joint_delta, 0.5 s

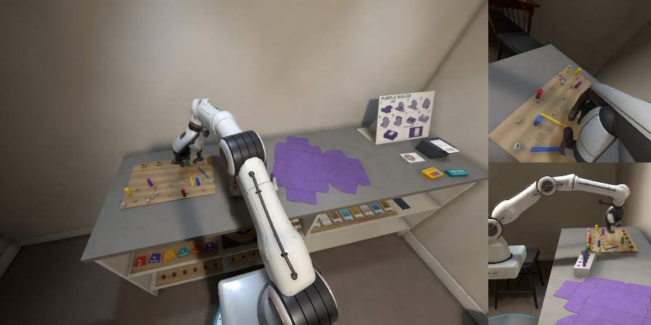R joints -11 51 54 5 90 -116, 712 241 889, -5 -12 -99, -7 99 -12, 6, tips 24 47 155, 26 87 157, 9 62 105, -14 57 94, -30 56 84. Torso joints 448. Base. Camera 22 137 1519, 70 -17 -69, -24 -97 0

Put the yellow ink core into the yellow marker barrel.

R504541479579483415500t500500500i500500500m500500500r500500500l500500500 B500500500
